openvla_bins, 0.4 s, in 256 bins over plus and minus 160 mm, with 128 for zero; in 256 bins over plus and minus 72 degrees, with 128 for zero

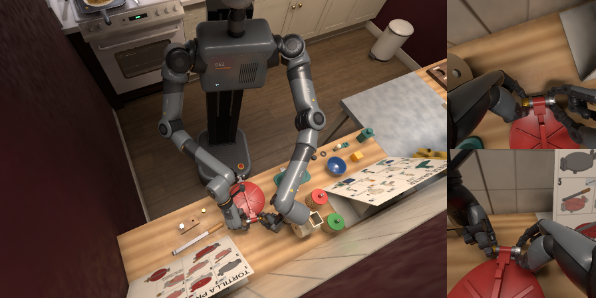R 94 306 1007, 53 33 78, 2 92 -40, 3, tips 16 35 122, 25 64 125, 6 44 69, -13 41 61. L 167 294 1015, -61 -12 78, -39 -82 -43, 5, tips 16 -32 124, 25 -63 125, 6 -44 74, -13 -40 66. Base. Camera 1070, 4 -45 -89

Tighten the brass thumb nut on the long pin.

128 128 128 134 127 129 0 128 128 128 128 128 128 128 128 126 128 129 126 128 128 128 121 130 127 0 128 121 126 127 134 125 128 128 124 128 128 125 128 128 128
